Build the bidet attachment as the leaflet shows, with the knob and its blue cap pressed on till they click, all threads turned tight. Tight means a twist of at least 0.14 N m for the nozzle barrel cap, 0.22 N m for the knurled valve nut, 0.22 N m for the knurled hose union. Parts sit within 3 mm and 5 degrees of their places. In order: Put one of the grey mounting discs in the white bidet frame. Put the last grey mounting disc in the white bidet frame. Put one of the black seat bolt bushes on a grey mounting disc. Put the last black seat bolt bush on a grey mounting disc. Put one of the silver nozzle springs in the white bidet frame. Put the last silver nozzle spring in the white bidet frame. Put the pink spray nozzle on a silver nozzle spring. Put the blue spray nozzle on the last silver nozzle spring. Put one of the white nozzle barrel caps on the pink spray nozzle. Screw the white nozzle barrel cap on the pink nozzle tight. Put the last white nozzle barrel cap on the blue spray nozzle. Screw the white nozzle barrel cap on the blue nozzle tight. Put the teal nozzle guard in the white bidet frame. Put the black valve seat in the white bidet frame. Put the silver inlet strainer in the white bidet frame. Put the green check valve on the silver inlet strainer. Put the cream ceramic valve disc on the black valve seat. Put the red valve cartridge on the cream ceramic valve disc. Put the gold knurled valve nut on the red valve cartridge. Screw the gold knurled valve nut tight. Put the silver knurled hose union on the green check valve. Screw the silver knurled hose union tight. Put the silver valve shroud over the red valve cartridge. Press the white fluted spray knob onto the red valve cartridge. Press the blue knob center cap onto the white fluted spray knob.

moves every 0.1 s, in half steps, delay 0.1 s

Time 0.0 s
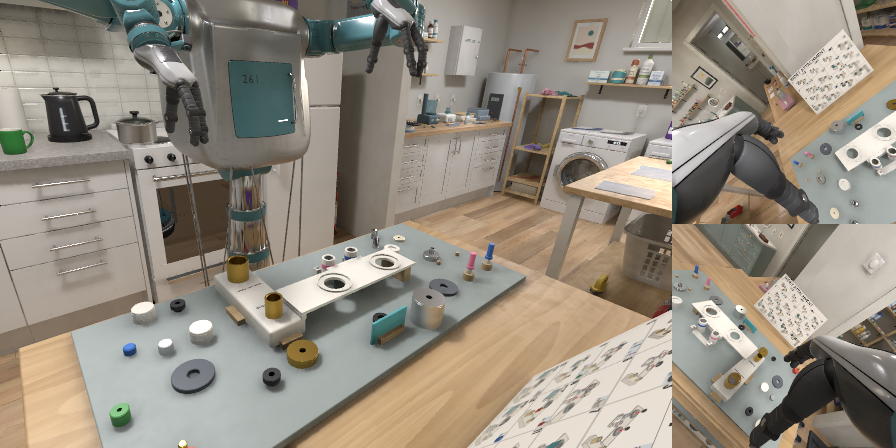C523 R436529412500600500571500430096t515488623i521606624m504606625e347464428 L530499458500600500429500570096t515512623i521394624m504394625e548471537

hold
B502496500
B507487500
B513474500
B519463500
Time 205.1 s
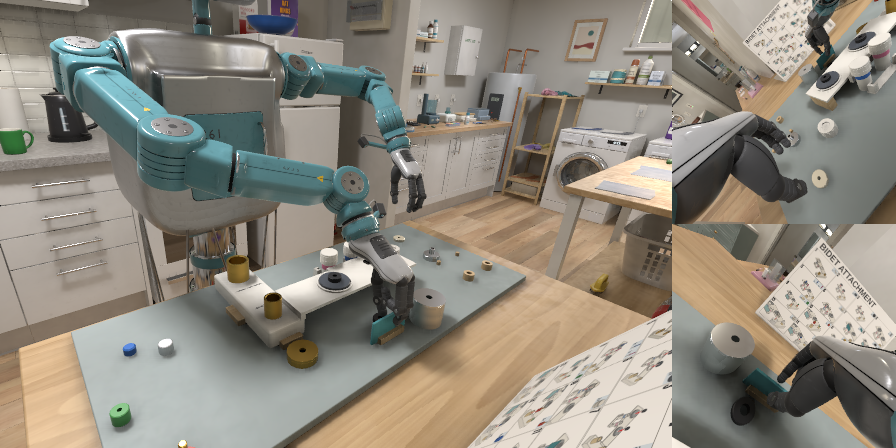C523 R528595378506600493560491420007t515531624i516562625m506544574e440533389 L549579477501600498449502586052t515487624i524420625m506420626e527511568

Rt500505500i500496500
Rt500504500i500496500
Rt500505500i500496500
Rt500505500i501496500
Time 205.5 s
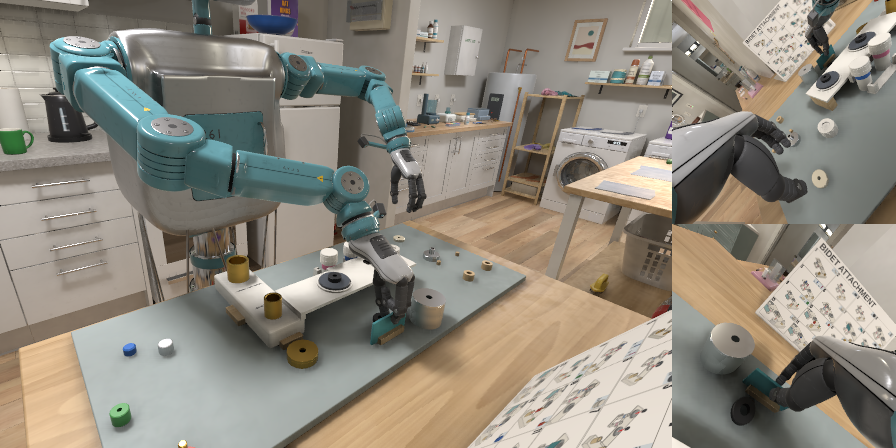C523 R528595378506600493560491420000t515537624i516557625m506544574e440533389 L549579477501600498449502586052t515487624i524420625m506420626e527511568

Rt500505500i501496500
Rt500502499i500498499
Rt500505498i500494498m500500498
Rt501509496i501491496m500500497
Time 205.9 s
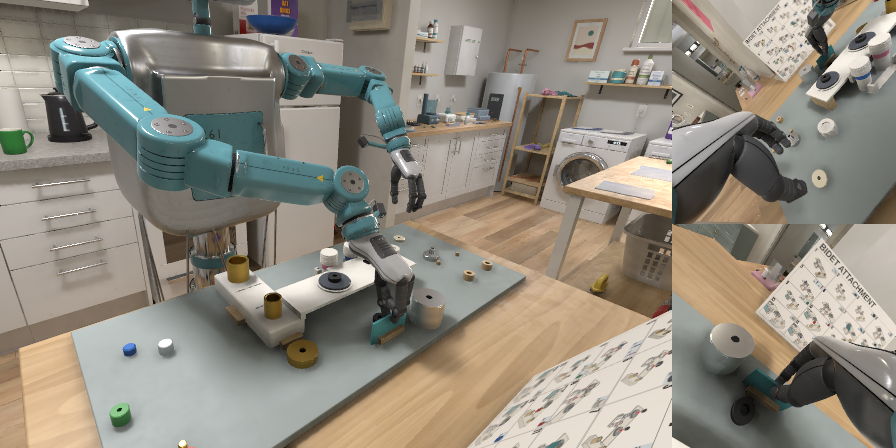C523 R528595378506600493560491420000t515539625i516556626m506544574e440533389 L549579477501600498449502586052t515487624i524420625m506420626e527511568

Rt501510496i502490496m500500497
R500496500i502490496m500500497
R500492500t501510497m500500497
R500484500m500500497
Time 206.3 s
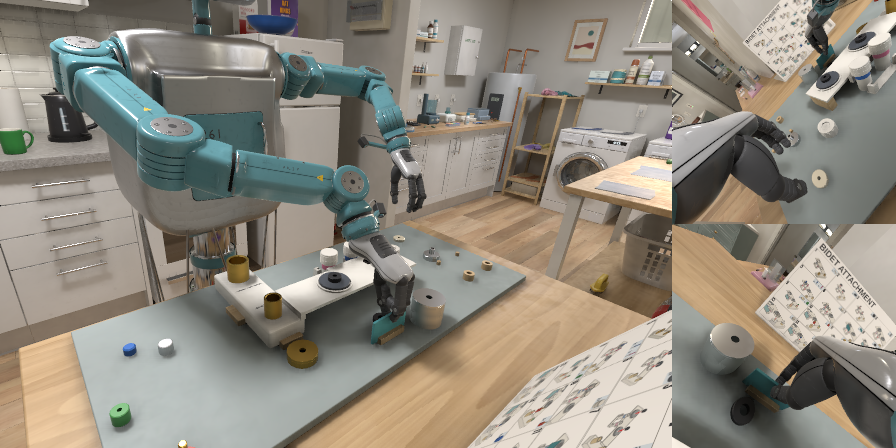C523 R528594378506600493560491420000t515539624i517555625m506544571e440533389 L549579477501600498449502586052t515487624i524420625m506420626e527511568

R500478500i501491497m500500497
R500464500
R501446499m500500497
R497430508e499462482
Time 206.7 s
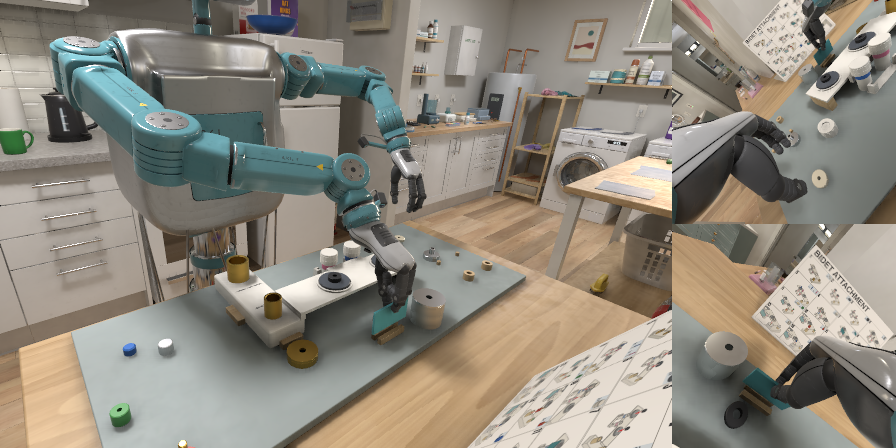C523 R528588378506600493560491420000t515540624i516555625m506544567e439531387 L549579477501600498449502586052t515487624i524420625m506420626e527511568

R488418525e496456479
R477422542m500500497e493464479
R468436562503502500500e493476484
R461454577503502500500e496486493
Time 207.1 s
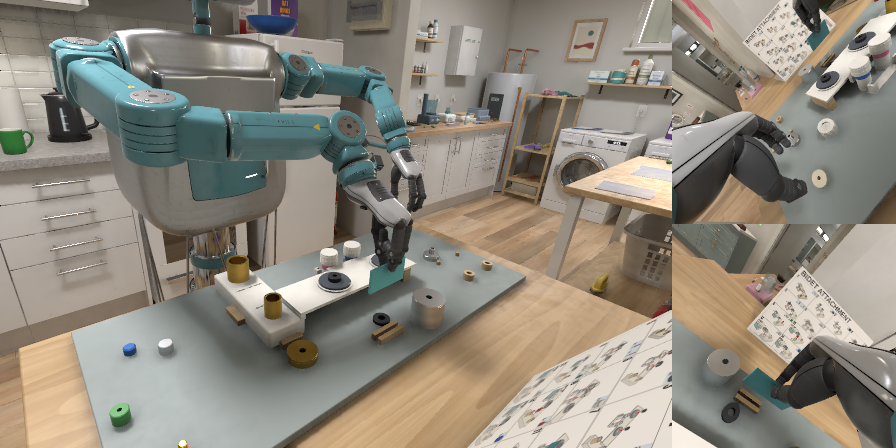C523 R525572385506600493560491420000t515540624i516555625m506544564e438523383 L549580477501600498449502586052t515487624i524420625m506420626e527511568

R458470586e500494500
R455484588501500499500e506502506
R455494591
R455504591
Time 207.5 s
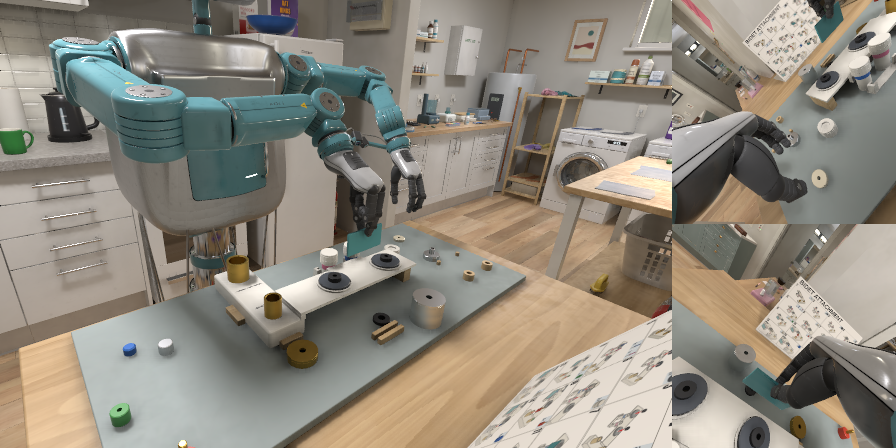C523 R516566403508600494559491420000t515540624i516555625m506544563e438521382 L549579477501600498449502586052t515487624i524420625m506420626e527511568

R456514590
R458528586503502500500e518526530
R459544579e515532533
R467554563e509536530
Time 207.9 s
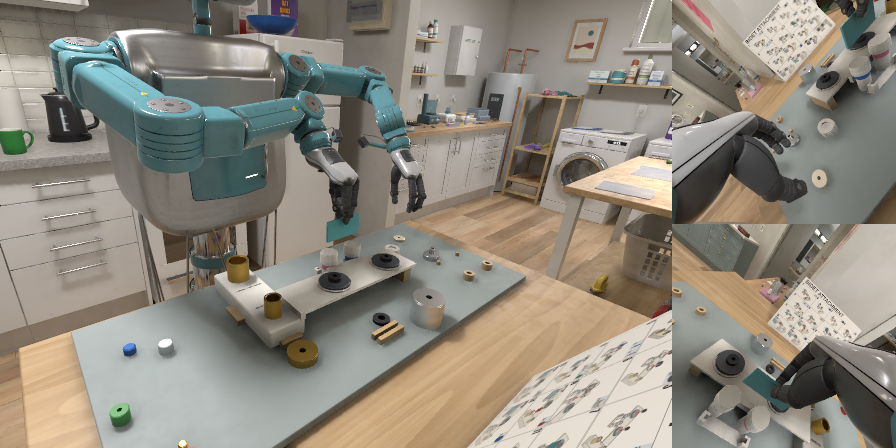C523 R507569420508600495559491419000t515540624i516555625m506544563e441526387 L549579477501600498449502586052t515487624i524420625m506420626e527511568

R480560539e502536523
R490556518e496530513
R497544506e494522506
R501532501501500499500e494518503
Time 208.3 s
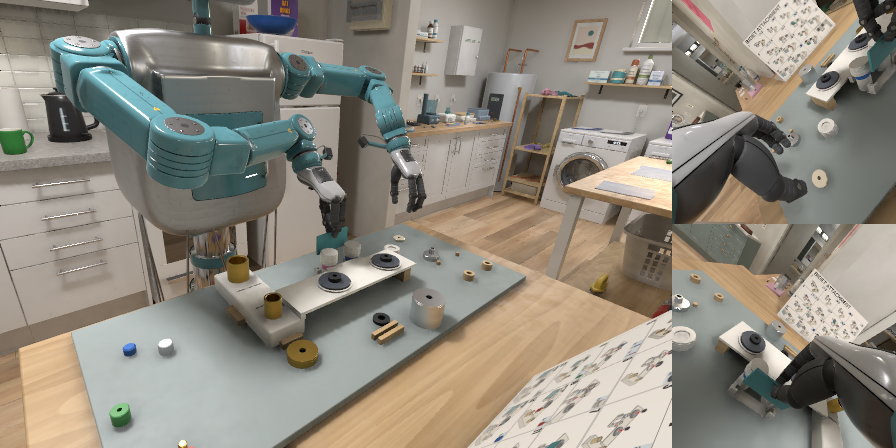C523 R502582430508600495558492419000t515540624i516555625m506544563e442533392 L549579477501600498449502586052t515487624i524420625m506420626e527511568

R503522497e493518501
R504514493e492518500
R504510493e491518503
R503508497e494514503
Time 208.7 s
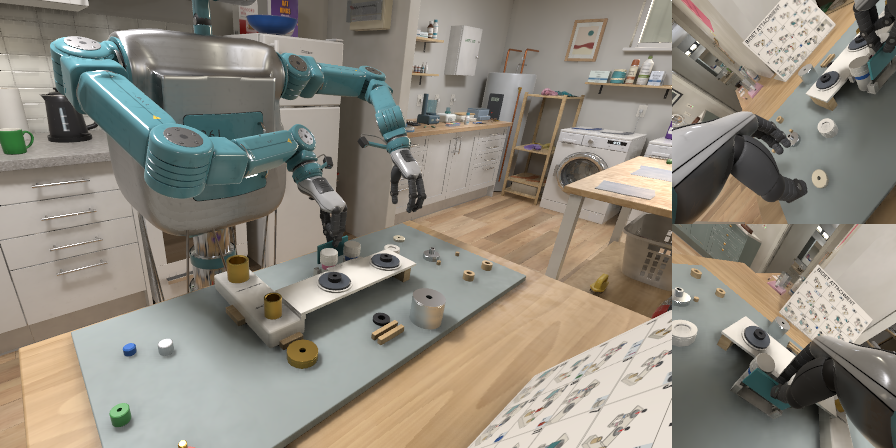C523 R503586429508600496558492419000t515540624i516555625m506544563e441537393 L549579477501600498449502586052t515487624i524420625m506420626e527511568

hold
R500502500
hold
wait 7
R500504500500500497500
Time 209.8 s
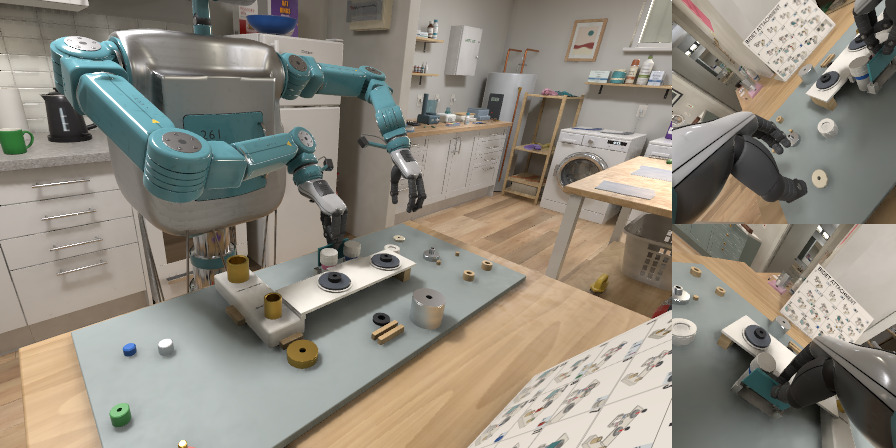C523 R503587429508600496558492419000t515540624i516555625m506544563e440539393 L549579477501600498449502586052t515487624i524420625m506420626e527511568

R500506500
R499506499499500499500
R499506499
R499504499
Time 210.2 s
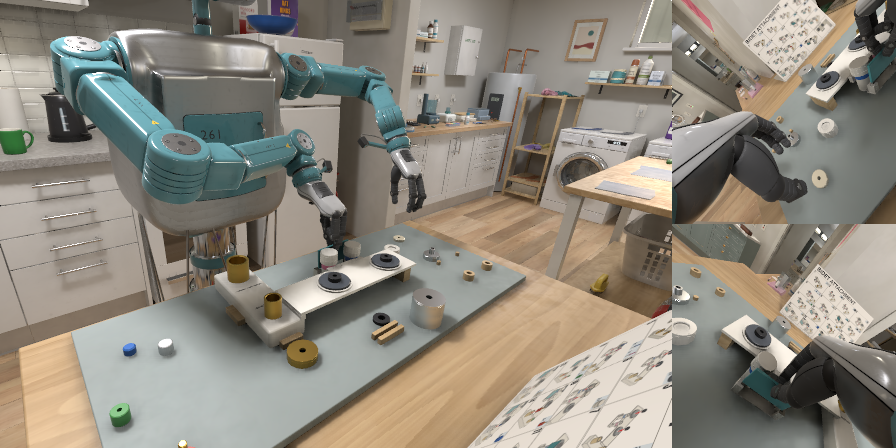C523 R503588429510599495558491419000t515540624i516555625m506544563e439540393 L549579477501600498449502586052t515487624i524420625m506420626e527511568

R499504499499500501500
R500504500497500503500e498508507
R501504501497500506500e500514511
R499500499500500500500e501496499
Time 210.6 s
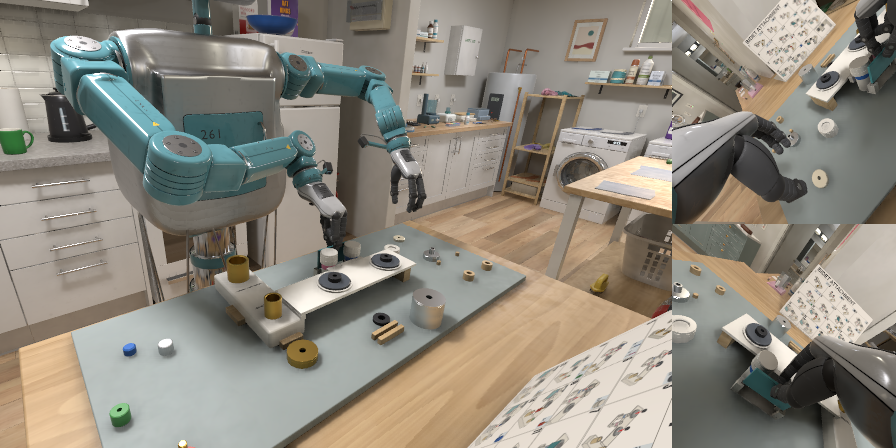C523 R503589429509599494558490419000t515540624i516555625m506544563e439541394 L549579477501600498449502586052t515487624i524420625m506420626e527511568

R499500499
hold
hold
hold
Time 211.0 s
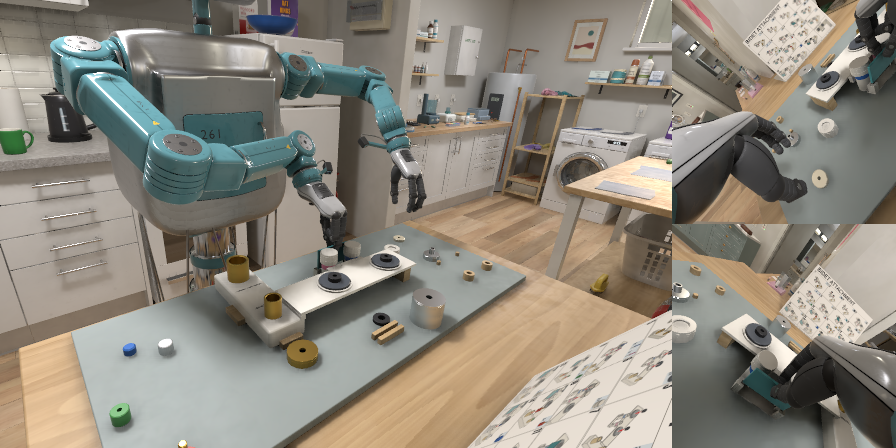C523 R503589429509599494558490419000t515540624i516555625m506544563e439540394 L549579477501600498449502586052t515487624i524420625m506420626e527511568

hold
R499500499500500503500
R499498499
R499496499503500497500
R497494500506500494500
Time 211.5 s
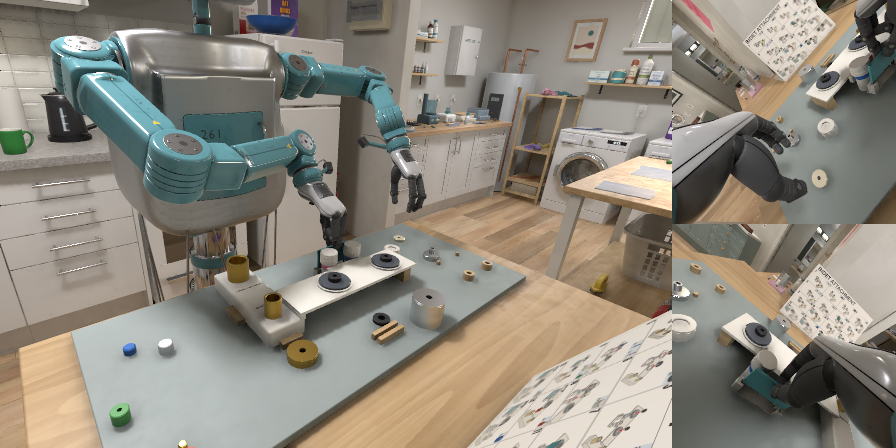C523 R503588428508600494558491419000t515540624i516555625m506544563e440540394 L549579477501600498449502586052t515487624i524420625m506420626e527511568

R497496500504498496500
R500498500
hold
hold
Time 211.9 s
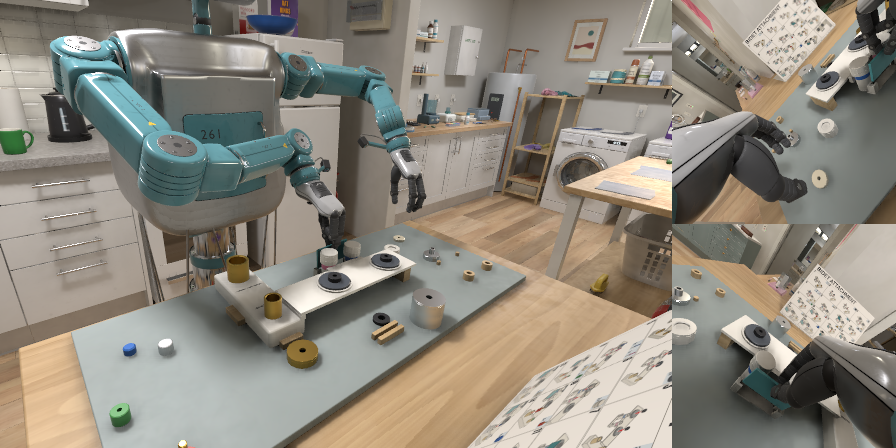C523 R503588428511599497559491420000t515540624i516555625m506544563e438540392 L549579477501600498449502586052t515487624i524420625m506420626e527511568

hold
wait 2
R500500500500502500500
R501502501
R503504500
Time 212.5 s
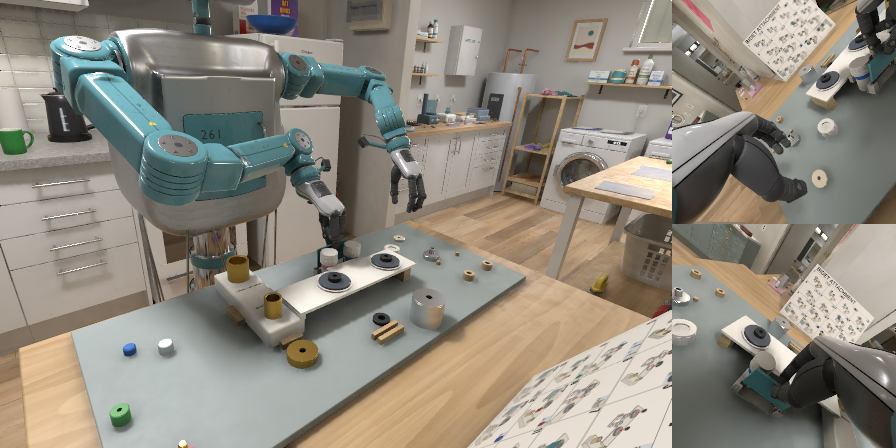C523 R503588429511599497558491419000t515540624i516555625m506544563e438540392 L549579477501600498449502586052t515487624i524420625m506420626e527511568

R503506500
R500504500
R497504500
R497504497499500501500
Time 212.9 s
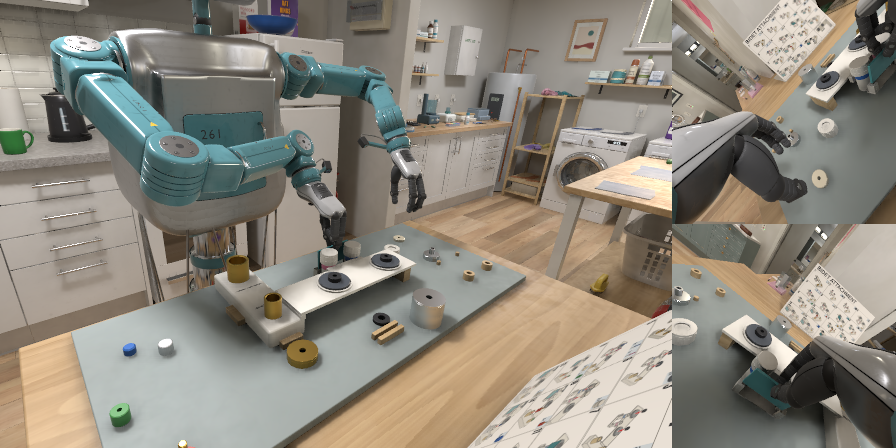C523 R503588429511599497558491419000t515540624i516555625m506544563e439541393 L549579477501600498449502586052t515487624i524420625m506420626e527511568

R500504500497500503500
R503502503497500506500
R503504503497500506500
hold
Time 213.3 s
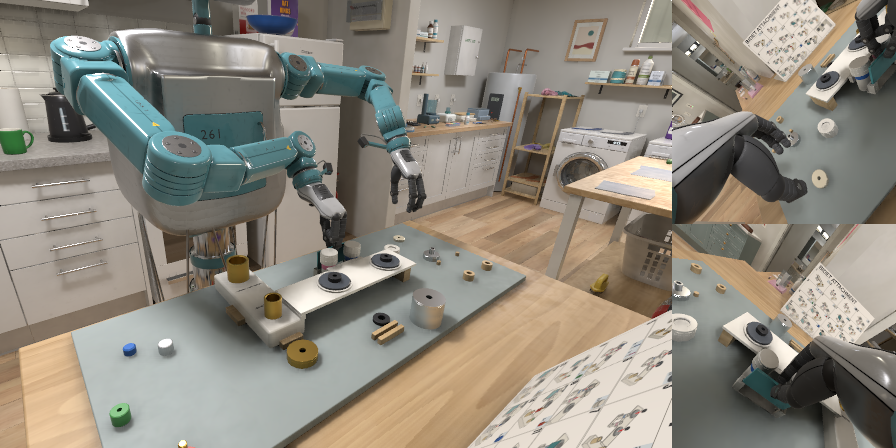C523 R503589429508600495558491419000t515540624i516555625m506544563e439541394 L549579477501600498449502586052t515487624i524420625m506420626e527511568

hold
hold
Rt502510497m500501499
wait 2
R500502500499500501500
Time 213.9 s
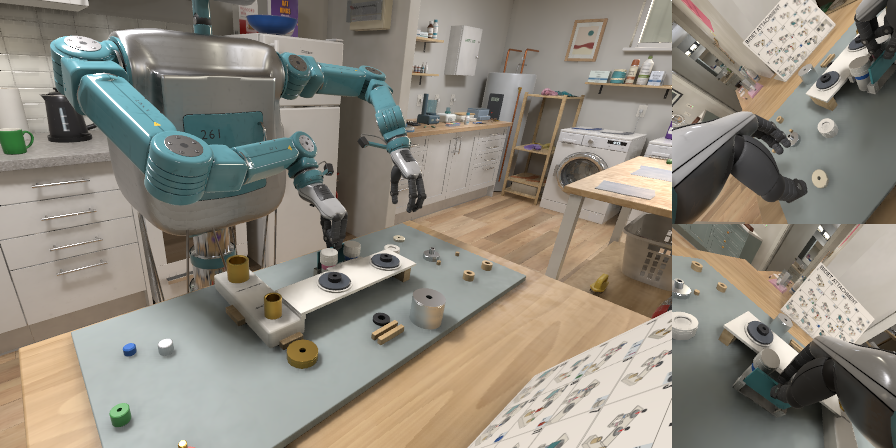C523 R503590429507600494558491419000t516540624i516555625m506545563e440541394 L549579477501600498449502586052t515487624i524420625m506420626e527511568

R503504500497500503500
R503508500e500512508
R500510500499500501500e493518507
R500510500e494516506
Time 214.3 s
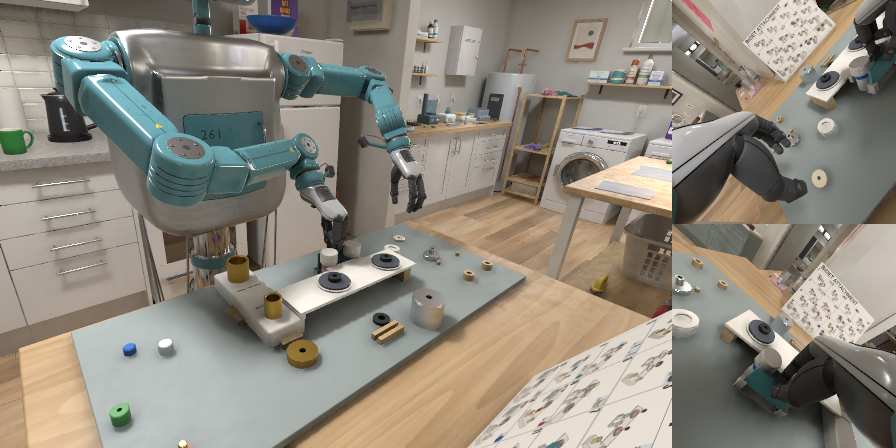C523 R503591429506600493559491419000t516540624i516555625m506545562e440542395 L549579477501600498449502586052t515487624i524420625m506420626e527511568

R500508500e497510503
R500508500
R501506499
hold
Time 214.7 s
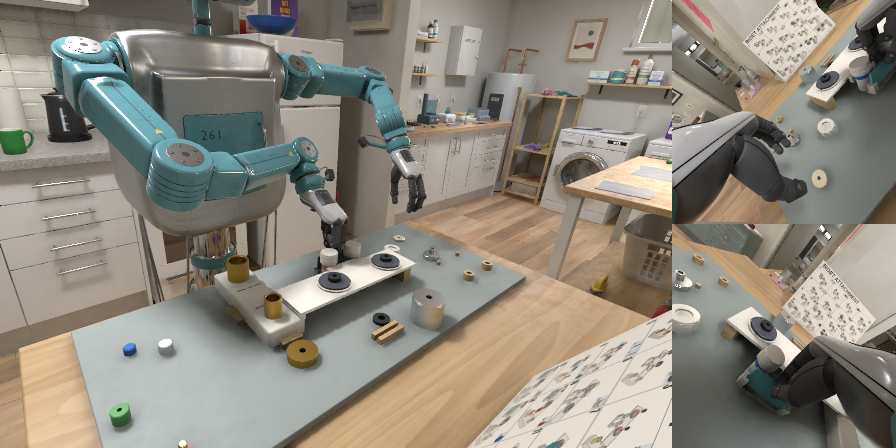C523 R503593429505600493559491419000t516540624i516555625m506545562e439544396 L549579477501600498449502586052t515487624i524420625m506420626e527511568

hold
Rt502509497
Rt501504499i501496499
Rt500499500i500501500
Ri500501500
Rt500498500i500502500
Rt500498500i499502500
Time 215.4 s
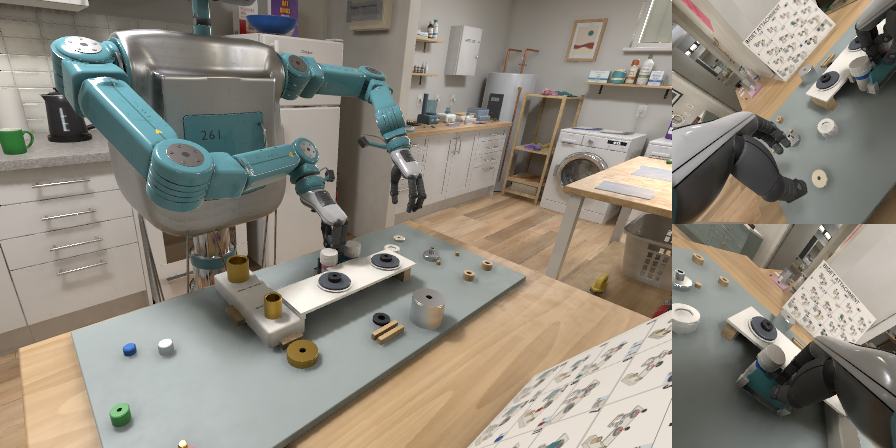C523 R503593429506600493559491419000t515538625i516557626m506545562e439544396 L549579477501600498449502586052t515487624i524420625m506420626e527511568

Rt500496500i499504500
Rt500494500i499505500m500499505
Rm500499504
Rm500499508
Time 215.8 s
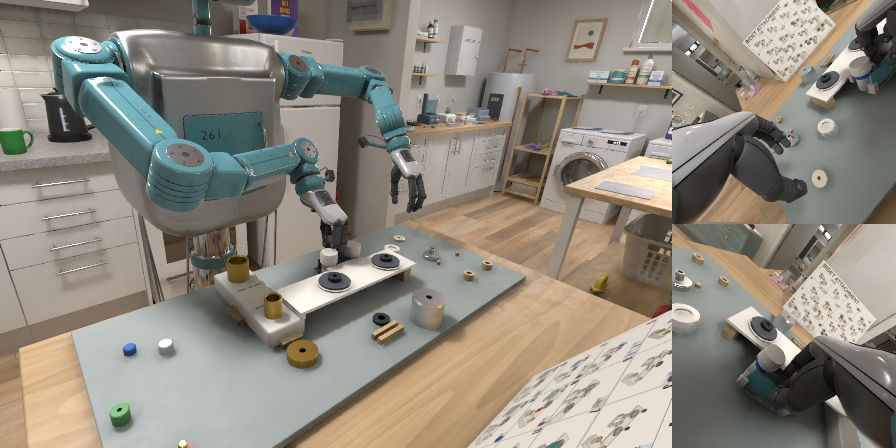C523 R503593429506600493559491419004t515534625i515561625m506544565e439544396 L549579477501600498449502586052t515487624i524420625m506420626e527511568

Rm500500505
hold
Rm500500502
Rm500500502
Rm500500502
Rm500500502
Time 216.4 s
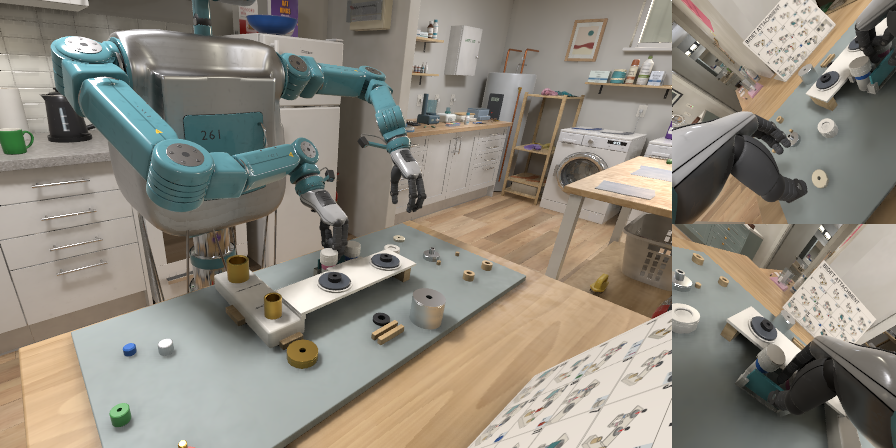C523 R503593429506600493559491419006t515532625i515562626m507544572e439544396 L549579477501600498449502586052t515487624i524420625m506420626e527511568

hold
R500498500m500500502
R500494500
R500482500
R500468500
R500460500
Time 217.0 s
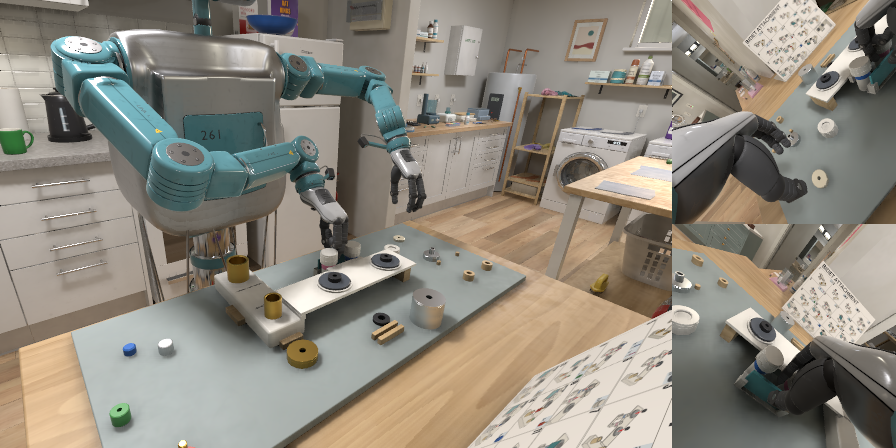C523 R503591429506600493558491419006t515532625i515562626m507544574e439544396 L549579477501600498449502586052t515487624i524420625m506420626e527511568

R500460500
R499470501
R500482500
R500492500
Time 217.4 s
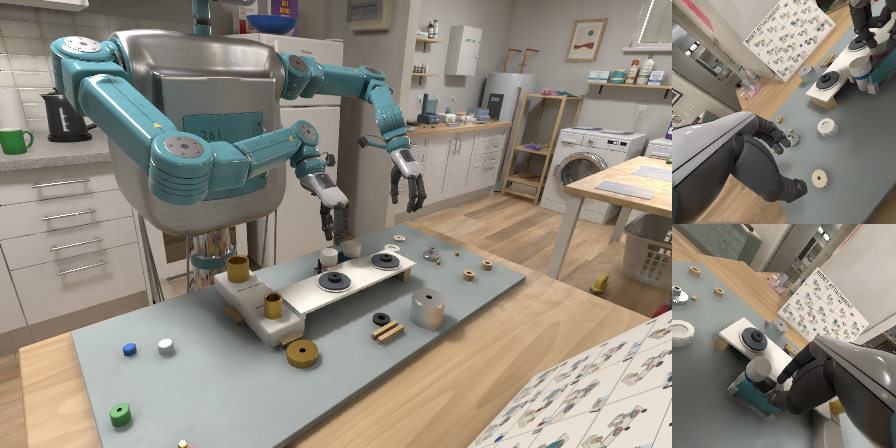C523 R503584429506600493559491419006t515532625i515562626m507544574e440541395 L549579477501600498449502586052t515487624i524420625m506420626e527511568

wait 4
Ri500501500
Rt499493501i499509501
Rt499479502i499524502
Rt500465500i499532500
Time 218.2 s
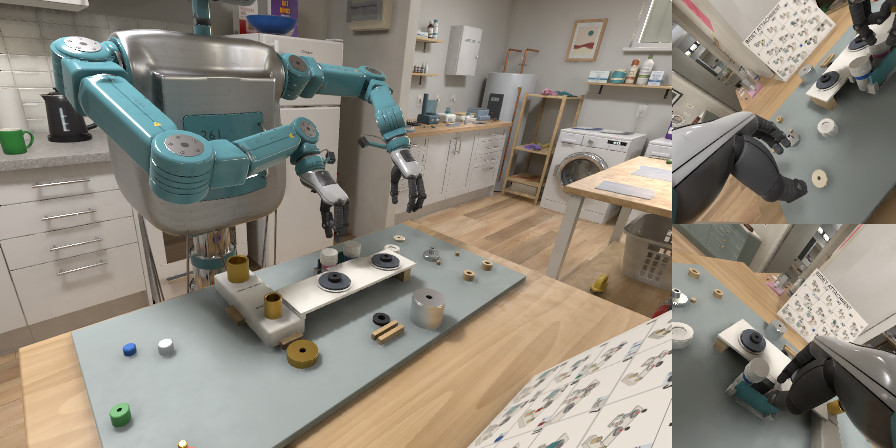C523 R503582429506600493559491419008t515531625i515564626m507544575e440540395 L549579477501600498449502586052t515487624i524420625m506420626e527511568

Rt501467499i500531498
Rt501474496i501522496
hold
Rt500494498
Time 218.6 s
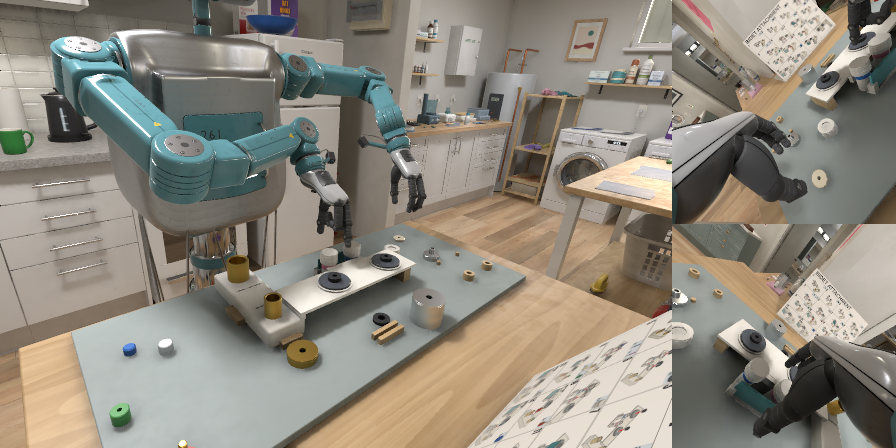C523 R503582429506600493559491419064t515494625i514601625m507544575e440540395 L549579477501600498449502586052t515487624i524420625m506420626e527511568

hold
hold
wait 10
Lt500503501i499496501m500504498
Lt500510501i497487501m499521487
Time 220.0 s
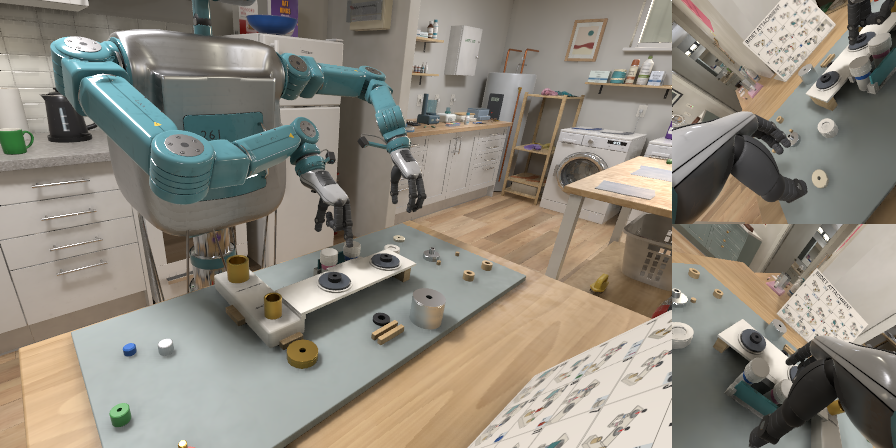C523 R503582429506600493559491419071t515488623i515603625m507544575e440540395 L549579477501600498449502586052t515487624i524420625m506420626e527511568

Lt500519500i495481500m499534468
Lt500521498i493483499m500530458
Lt500516497i494486497m501516466
hold
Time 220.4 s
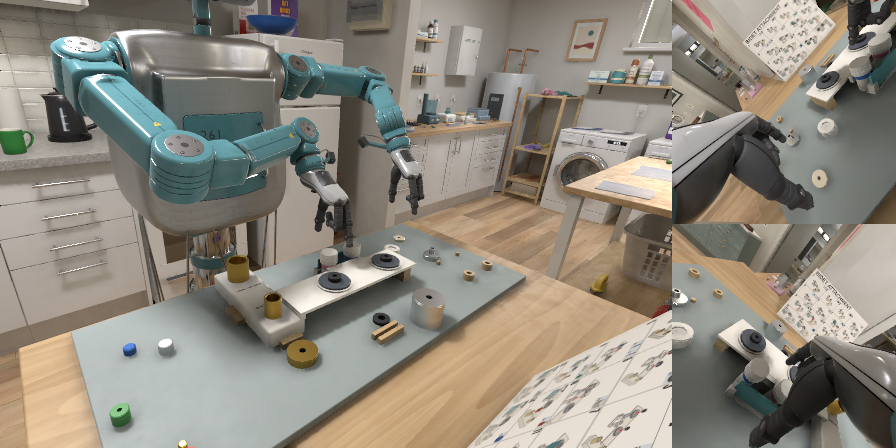C523 R503582429506600493559491419071t515488623i515603625m507544575e440540395 L549579477501600498449502586062t515504625i519402626m505452596e527511568

Lm500502493
Lm500500495
hold
hold
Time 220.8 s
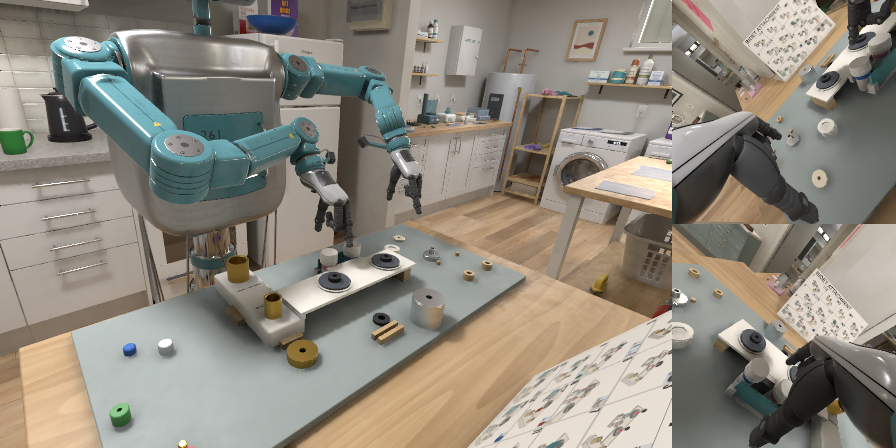C523 R503582429506600493559491419071t515488623i515603625m507544575e440540395 L549579477501600498449502586071t515512623i516394624m506457578e527511568

R487494487500496500500 L496494482500506500500t500492502i500502501m500500499
R472488471500494500500 L491488462500514500500t500486502i500507502
R458488454501492501500e460488444 L484488440500520500500t500484500i500511502
R449490444501490501500e446486433 L480494425500524500500t500487495i500512501
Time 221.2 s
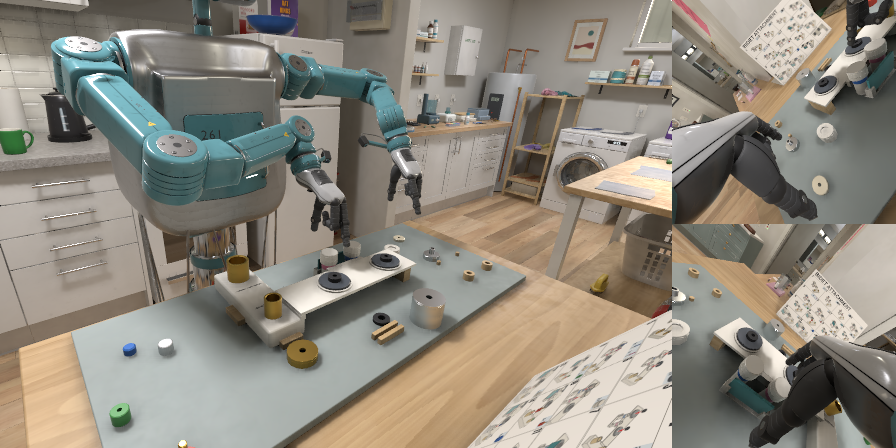C523 R500581426506600493560491421071t515488623i515603625m507544575e438540391 L548578473501600498454502589064t515506624i516397624m506457575e529513566

R439490434501488501500e429486427 L480496411500530500500t500489488i500512495
R432490430503488503500e413484425 L477500402500534500500t501489484i500510491
R429490427503488503500e403480429 L475502399500534500500t501491487i500511484
R430492425501486501500e395476435 L475504399501532499500i500511486
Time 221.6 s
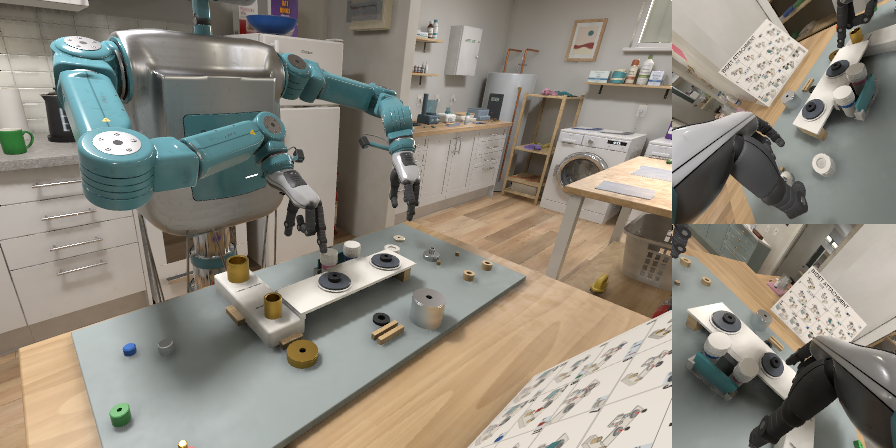C523 R487579412505600495567493426071t515488623i515603625m507544575e423537376 L543577454500600498474502597038t516488614i516414621m506457574e536524551

R430494425500486503500e388472442 L477506399500532500500t499499499i500503499
R428494425501488504500e380468454 L477510399500534500500t500495498i500501501m500500498
R429494427503488503500e372466466 L476512401500534500500t500498499i501502497m500499500
R429496427503486503500e367462478 L476514401499532499500i500501497m500500499
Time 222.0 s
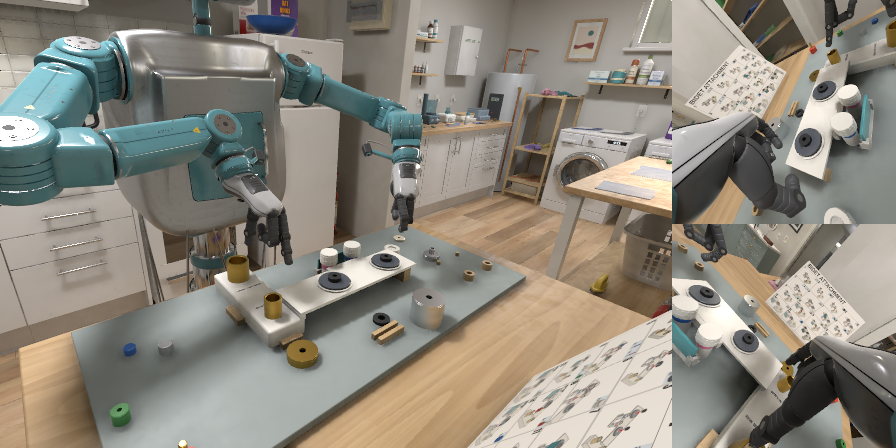C523 R472577396504600496574494433071t515488623i515603625m507544575e398531363 L538579432500600499499501600029t516483608i516421613m506457574e540532529

R428498425501486501500e367460492 L475520402499532499500t500498500i500502498m500500497
R429498424501488501500e371458505 L477524402500534500500i500501499
R429500424501488501500 L477530405500534500500t500497500m500500497
R432500427501486501500 L477536408499532499500m500500497
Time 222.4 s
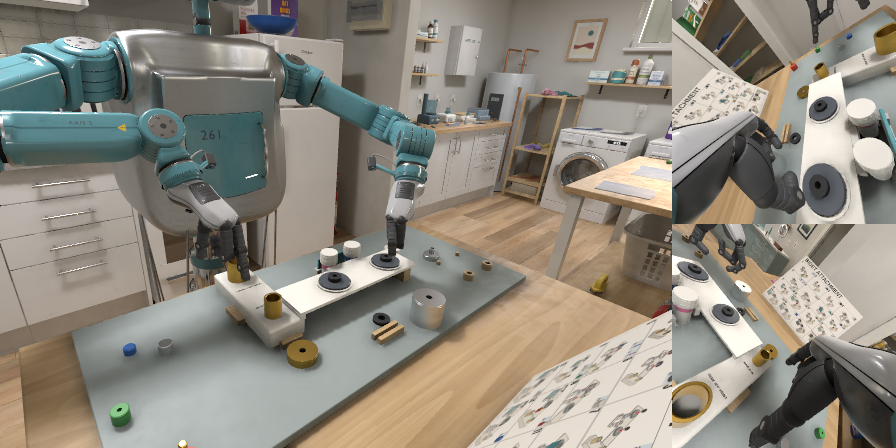C523 R458576382504600498580496440071t515488623i515603625m507544575e369522361 L533582413499600500521500598025t516480606i516424610m506456572e538535505

R439504437500488503500 L480546413499532499500t500502500i500500499m500500504
R448508447500492503500 L484554423499532499500t500503500
R465512461501494501500 L490560446500526497500
R479514476501494501500 L495558469500520497500
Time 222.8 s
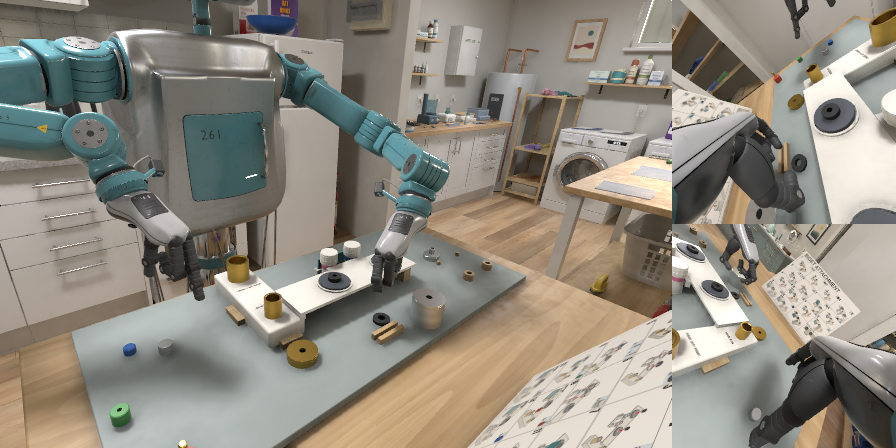C523 R442577367502600498586498449071t515488623i515603625m507544575e349515368 L528593392499600500548500588024t516480606i516425608m506457573e527537480

R489510489 L499544487499514499500
R494504497500500500500 L500528497
hold
R501500501
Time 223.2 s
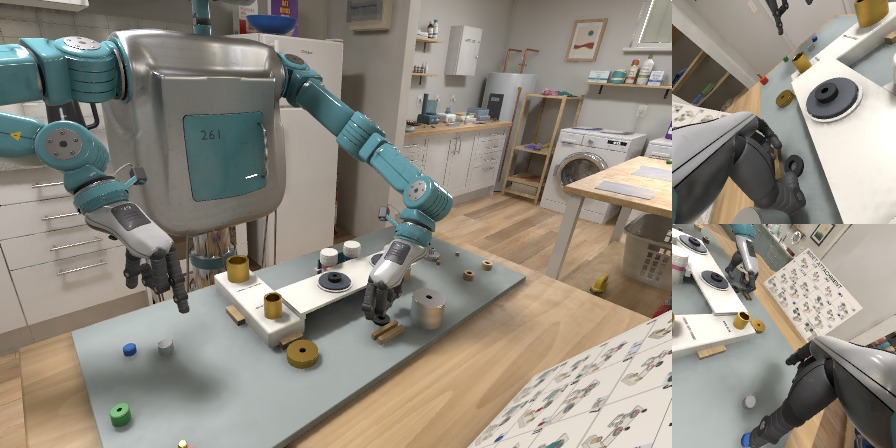C523 R439579363502600499587498451071t515488623i515603625m507544575e346514369 L526602388499600500557500582026t516481606i516425607m506456574e517537469

hold
hold
L500502500
hold
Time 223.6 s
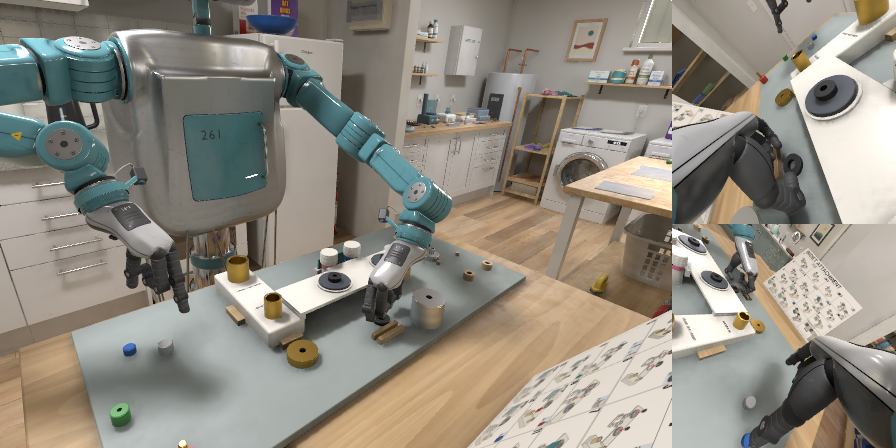C523 R439579363502600499587498451071t515488623i515603625m507544575e346514369 L527602388500600500557500582026t516481606i516425607m506456574e517538469

L500500500
hold
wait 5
L501508499
L503516497
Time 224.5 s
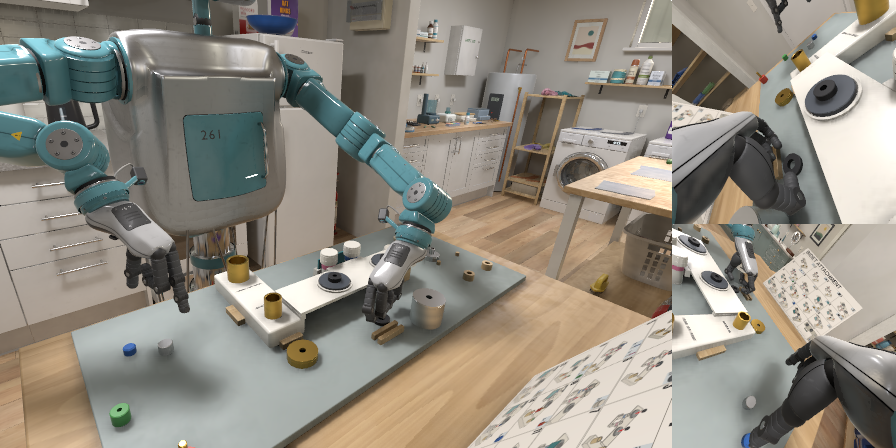C523 R439579363502600499587498451071t515488623i515603625m507544575e346514369 L527603388500600500557500582026t516481606i516425607m506456574e517538469

L500518497
L499514499
L497512500
L500510500
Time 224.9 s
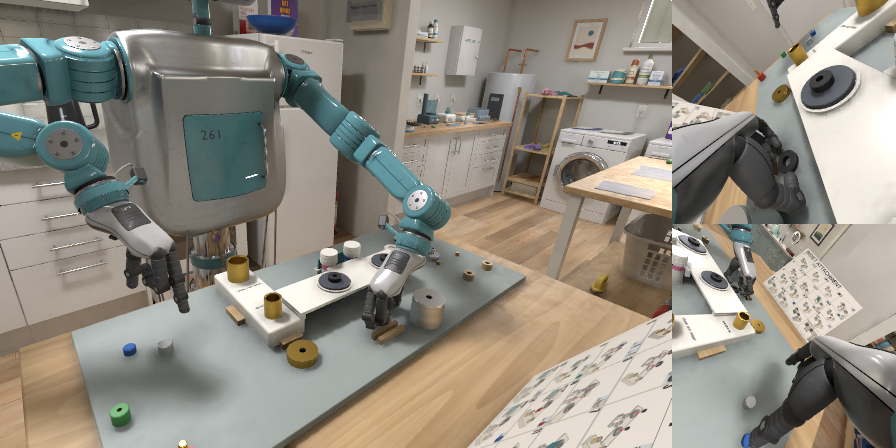C523 R439579363502600499587498451071t515488623i515603625m507544575e346514369 L527606387500600500557500582026t516481606i516425607m506456574e513537466

hold
L501502499
L500502500
hold
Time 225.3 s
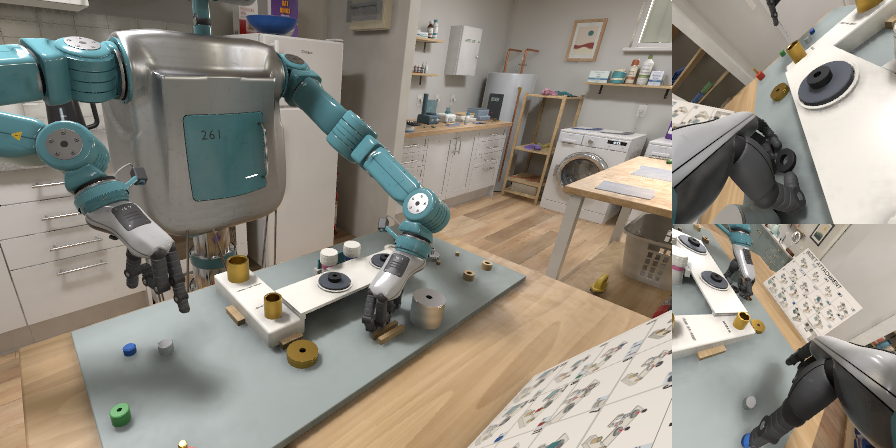C523 R439579363502600499587498451071t515488623i515603625m507544575e346514369 L527607387500600500557500582026t516481606i516425607m506456574e512537464

hold
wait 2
L500502500
hold
L500502500
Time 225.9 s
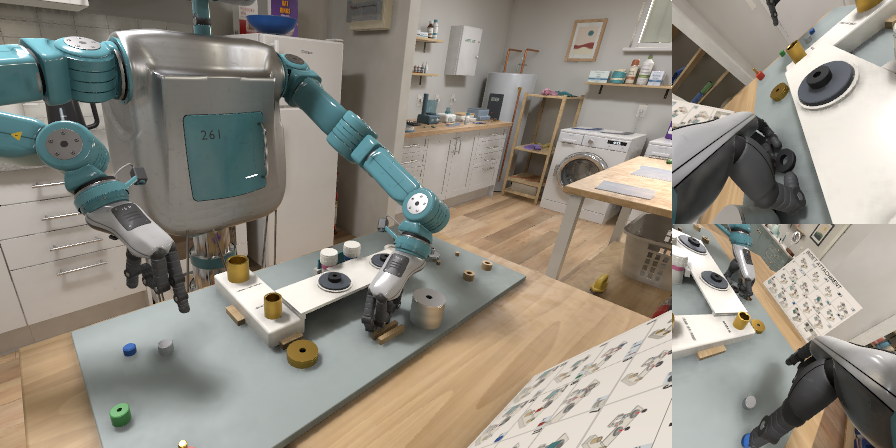C523 R439579363502600499587498451071t515488623i515603625m507544575e346514369 L527607387500600500557500582026t516481606i516425607m506456574e512537464

Li500499501
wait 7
Li499498501
hold
hold
Li499499501
Lt501495500i501504500
Li501505500
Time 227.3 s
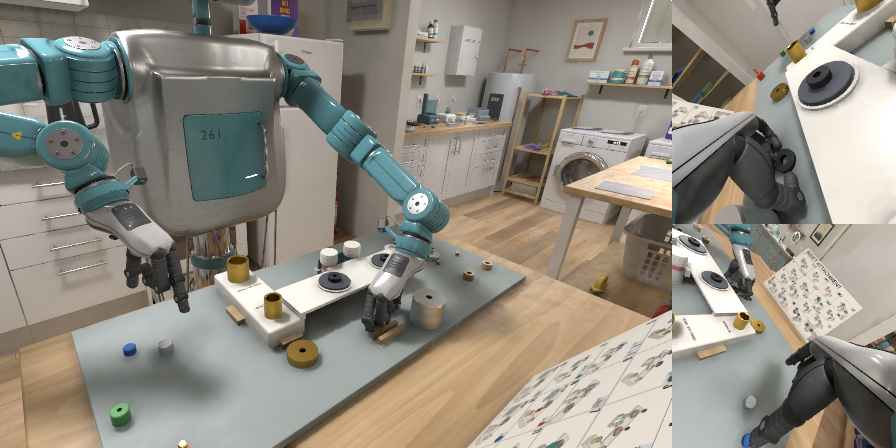C523 R439579363502600499587498451071t515488623i515603625m507544575e346514369 L527607387500600500557500582026t516481606i516425607m506456574e511537464

hold
Li500505500
Li500505500
Lt500499500
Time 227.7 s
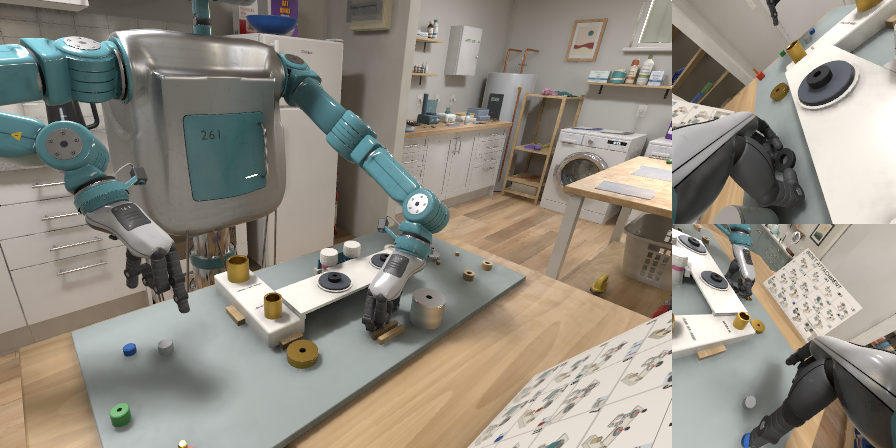C523 R439579363502600499587498451071t515488623i515603625m507544575e346514369 L527607387500600500557500582019t517477606i517429607m506456574e511537464

Lt500497500i500504501
Lt500500499i500501500m500500499
Lt500498499i500502499m500500497
hold
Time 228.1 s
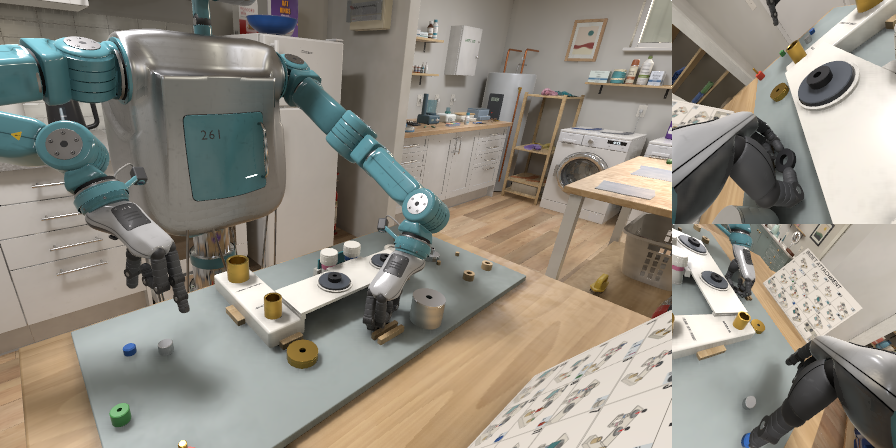C523 R439579363502600499587498451071t515488623i515603625m507544575e346514369 L527607387500600500557500582016t517476606i517433608m506456574e511536464

Lt500496499i500504499m500500497
Lm500500497
Lm500500497
Lm500500497
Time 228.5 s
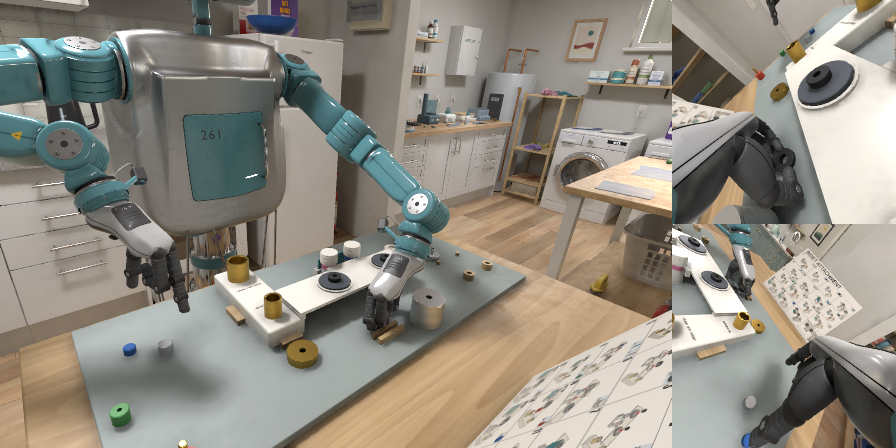C523 R439579363502600499587498451071t515488623i515603625m507544575e346514369 L527607387500600500557500582015t517475606i517433607m506456570e511537464

Lm500500497
hold
L500498500t500498499i501504499m500500497
L500492500
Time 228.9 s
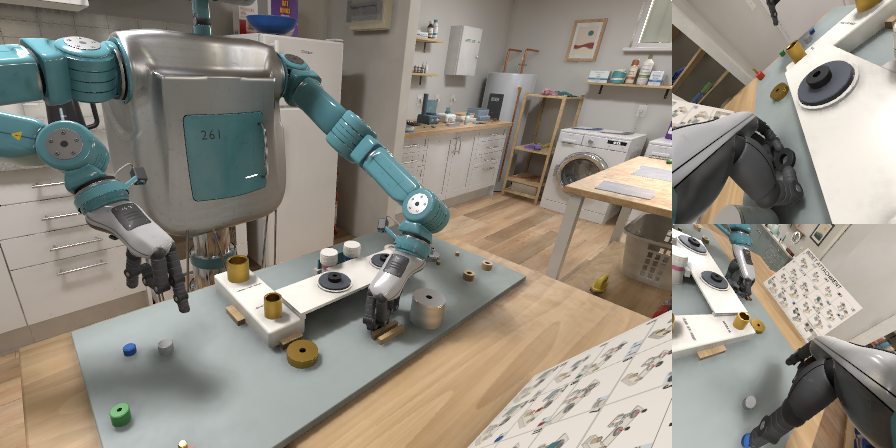C523 R439579363502600499587498451071t515488623i515603625m507544575e346514369 L527607387500600500557500582015t517474606i517433607m506456567e511537464

L500482500500498500500e528500523
L497470500500494500500
L487460504500486500500
L470452507500480500500
